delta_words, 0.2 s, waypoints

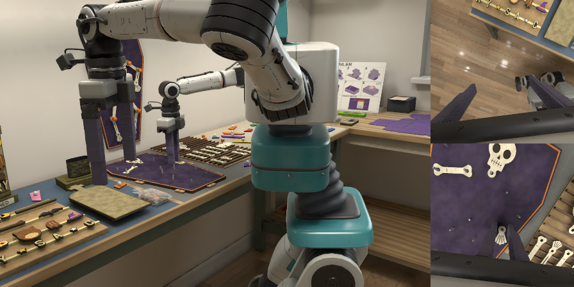R -169 457 1445, 0 100 0, 38 0 93, 25. L -196 241 743, 0 100 0, 18 0 98, 128. Base. Camera 478, -1 27 96, 100 4 0

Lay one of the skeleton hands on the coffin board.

R up 8 L right 0 B500500500
